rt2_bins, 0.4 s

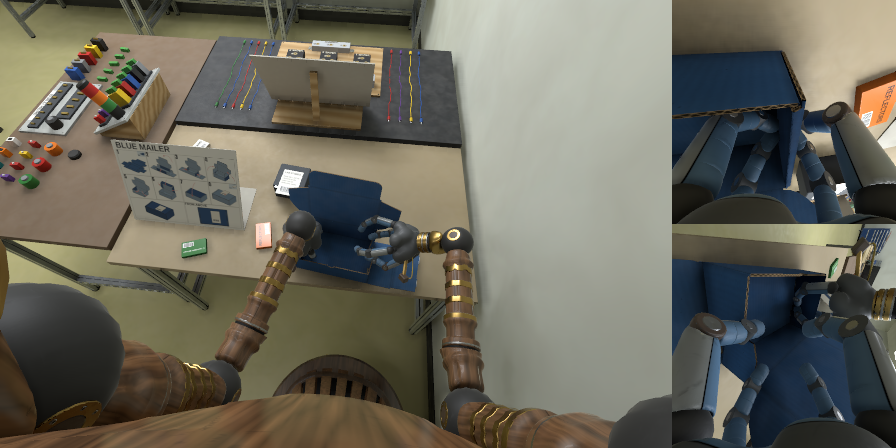R 560 -14 112, 12 84 -53, 64 34 69, 75, tips 0 -48 179, 46 0 178, 0 47 179, -48 2 179. L 575 206 30, 30 14 -94, -63 77 -9, 15, tips 0 18 174, 18 -4 170, 4 -17 173, -14 4 173. Base. Camera 98 10 1020, 49 8 -87, 16 -99 0

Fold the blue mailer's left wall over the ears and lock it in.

0 128 128 128 128 128 128 149 128 129 129 128 128 128 128 128 128 129 127 129 128 128 128 128 128 128 152 128 149 132 165 131 135 125 96 133 104 125 132 128 128 128
